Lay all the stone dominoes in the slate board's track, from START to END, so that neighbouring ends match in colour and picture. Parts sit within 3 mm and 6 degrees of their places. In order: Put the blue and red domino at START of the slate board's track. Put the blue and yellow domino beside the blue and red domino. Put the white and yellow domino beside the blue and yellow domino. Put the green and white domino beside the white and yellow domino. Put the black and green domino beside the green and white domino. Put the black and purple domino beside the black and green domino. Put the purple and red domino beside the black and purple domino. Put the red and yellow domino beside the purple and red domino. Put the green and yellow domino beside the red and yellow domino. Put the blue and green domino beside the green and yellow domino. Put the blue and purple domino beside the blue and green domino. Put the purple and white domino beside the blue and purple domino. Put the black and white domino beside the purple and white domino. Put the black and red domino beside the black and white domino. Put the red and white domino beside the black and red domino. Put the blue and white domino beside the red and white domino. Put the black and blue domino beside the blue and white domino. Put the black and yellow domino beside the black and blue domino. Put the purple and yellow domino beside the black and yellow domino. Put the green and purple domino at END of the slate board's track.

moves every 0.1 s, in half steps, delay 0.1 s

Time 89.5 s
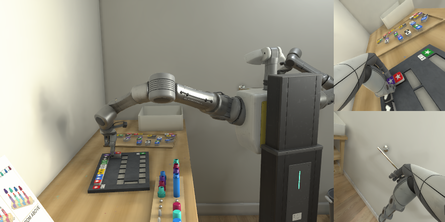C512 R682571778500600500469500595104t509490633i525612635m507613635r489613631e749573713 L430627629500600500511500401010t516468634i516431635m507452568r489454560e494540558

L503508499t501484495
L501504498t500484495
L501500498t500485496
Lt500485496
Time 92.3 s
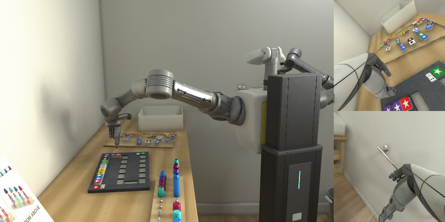C512 R683571778500600500469500595104t509490633i525612635m507613635r489613631e749573713 L435621646500600500510500401020t514475634i517424636m507453579r489456571e492537563

L536498622
L535498624502502501500
L535498624502504501500
L535498624502504501500
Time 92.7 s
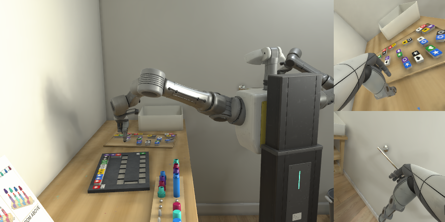C512 R682571778500600500469500595104t509490633i525612635m507613635r489613631e749573713 L442621672500600499508499400020t514475634i517424636m507453579r489456571e484537575

L534498623502504501500
L534498623
L534500623502502501500
L533502619502502501500
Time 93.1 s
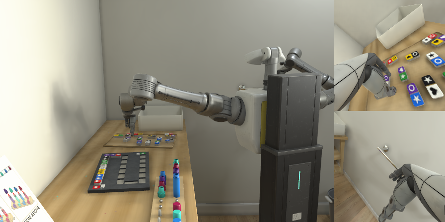C512 R682571778500600500469500595104t509490633i525612635m507613635r489613631e749573713 L449621698501600499506499400020t514475634i517424636m507453579r489456571e474543591

L529504608502502501500
L524506592501502503500
L518510566501502503500e488522560
L513510543
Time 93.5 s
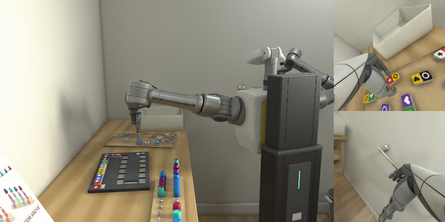C512 R682571779500600500469500595104t509490633i525612635m507613635r489613631e749573713 L454623720500600499504499400020t514475634i517424636m507453580r489456571e468552608

L506504520
hold
hold
hold
